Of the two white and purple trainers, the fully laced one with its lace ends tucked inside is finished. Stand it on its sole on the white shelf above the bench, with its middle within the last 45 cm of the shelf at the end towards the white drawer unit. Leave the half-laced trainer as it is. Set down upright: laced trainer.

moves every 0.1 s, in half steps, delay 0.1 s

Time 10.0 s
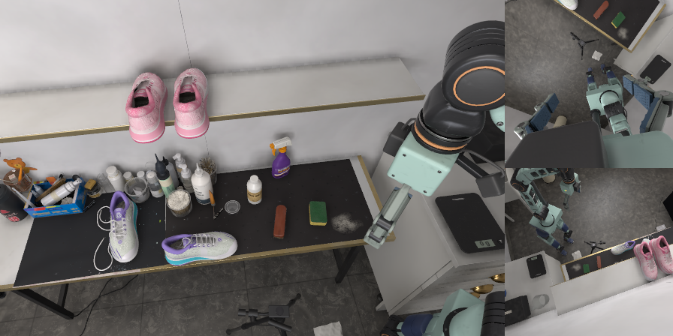C553 R555620321499600501562500579138e624595289

hold
R493512506500498502500
R481530516501496506500
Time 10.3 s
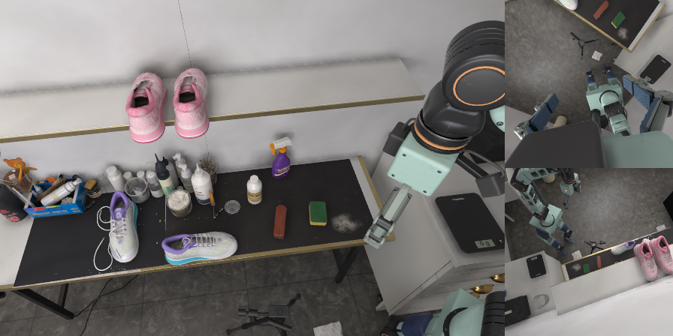C553 R555621321499600501561500579138e624595289

R467552527502494512500
R456572536506490517500
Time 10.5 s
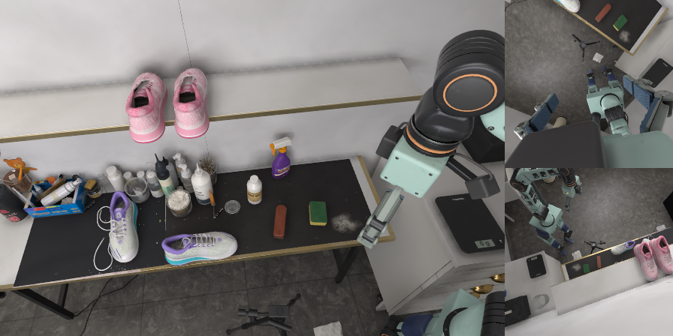C553 R552625323496600501560501580138e625595289

R451582541506488519500
R449582541506488519500
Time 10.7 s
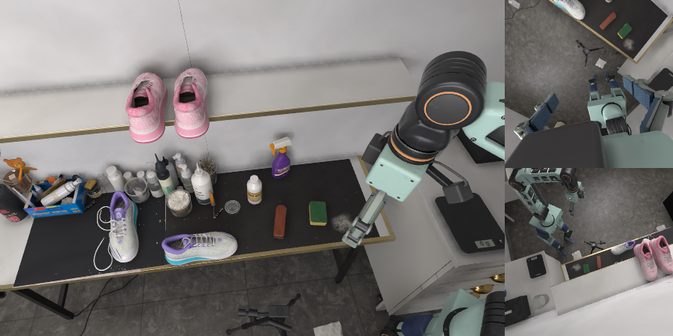C553 R547633328490599503556503583138e627595288

R448584544506488519500
R450584543506488521500
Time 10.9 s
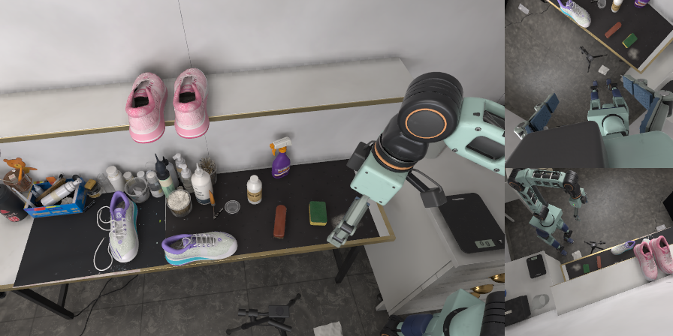C553 R542642332484599504552505585138e628595288

R450584543507488523500
R450582543506488521500
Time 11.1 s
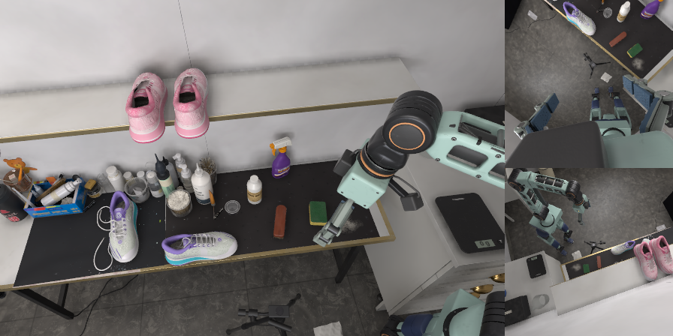C553 R536652337476597505548507588138e628595288

R448584544508486521500
R445584542508486521500
